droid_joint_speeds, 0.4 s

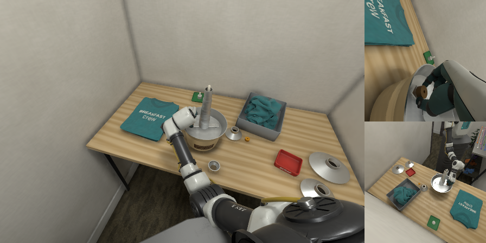R joints 24 -3 80 -34 -64 10, 579 -300 148, 4 -40 -91, 97 -21 13, 12, tips 15 27 124, 15 65 125, 7 44 64, -9 41 57, -21 40 52. Torso joints 446. Base. Head -23 46. Camera 67 -35 750, 64 -27 -72, -39 -92 0

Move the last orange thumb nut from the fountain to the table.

[-0.26, 0.46, 0.53, 1.63, 0.15, -1.75, 1.00, 0.000, 0.000, 0.000, 0.000, 0.000, 0.000, 0.000, 0.001, -0.004, -0.001, 0.002, -0.002, -0.001, 0.004, -0.005, 0.000, 0.000, 0.000, 0.000, 0.00, 0.00]
